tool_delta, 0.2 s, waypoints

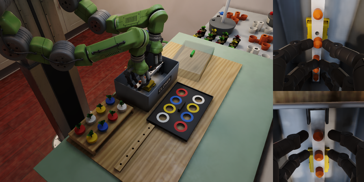R -15 677 721, -1 100 -1, -82 -1 58, 29, tips 19 -22 146, 18 23 146, -18 23 147, -18 -23 147. L 44 640 800, -12 98 -18, 82 0 -57, 11, tips 18 12 146, 18 -15 147, -18 -6 145, -18 6 145. Base. Camera 774, -2 71 71, 100 3 0

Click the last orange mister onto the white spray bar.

R501499507501499500500t500500499i500501500m500500500r500500500 L503498504501501500489t500496498i500507497m500504498r500496498 B500500500
